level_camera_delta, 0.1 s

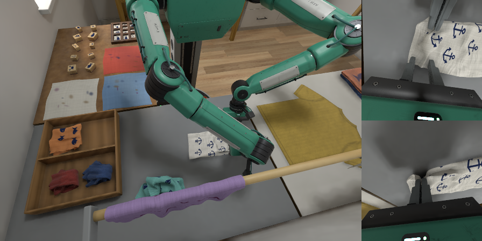R 260 695 290, -3 91 42, -100 -1 -6, 2. L 265 703 377, 2 91 -42, -100 -1 -8, 28. Base. Camera 719, 2 85 52, 100 -3 0

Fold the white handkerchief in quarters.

R500500500500500500501 L497503499501501501490
